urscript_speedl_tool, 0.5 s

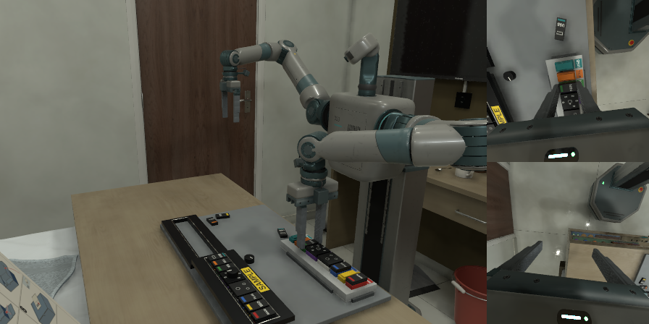R -57 291 1709, 0 100 0, 40 0 -92, 128. L 179 485 905, 0 100 0, 90 0 44, 44. Base. Camera 545, 0 28 96, 100 -1 0

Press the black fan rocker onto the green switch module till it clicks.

speedl(in_tool([0.000, 0.001, 0.000, 0.00, 0.00, 0.00]), a=5) # right
rq_move(0) # right
speedl(in_tool([-0.002, 0.000, -0.003, -0.01, 0.00, 0.00]), a=5) # left
rq_move(143) # left
set_base([0.000, 0.000, 0.000])
